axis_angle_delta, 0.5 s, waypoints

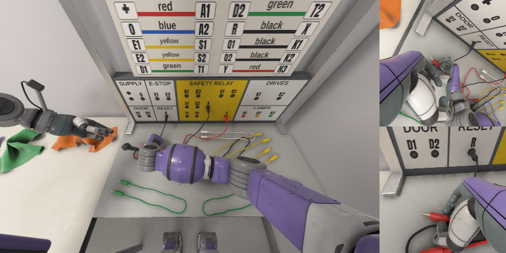R 437 203 819, 14 51 -85, 93 -35 -6, 7, tips 18 31 106, 18 63 108, 6 44 74, -10 40 66. L 377 260 1021, -20 -94 -26, -54 -12 84, 11, tips 17 -29 107, 17 -66 108, 7 -44 74, -10 -40 66. Base. Head 0 52. Camera 137 0 1362, 62 0 -79, 0 -100 0

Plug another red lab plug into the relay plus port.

right position: -0.1 0.0 -0.3; rotation: 0.87 0.49 0.06 0.4; gripper: 0.0; thumb: 0.0 0.5 0.0; index: 0.2 -0.9 0.0; middle: 0.0 0.0 0.0; ring: 0.0 0.0 0.0
left position: 0.0 0.0 0.0; thumb: 0.0 0.0 0.0; index: 0.0 0.0 0.0; middle: 0.0 0.0 0.0; ring: 0.0 0.0 0.0
base: 0.0 0.0 0.0
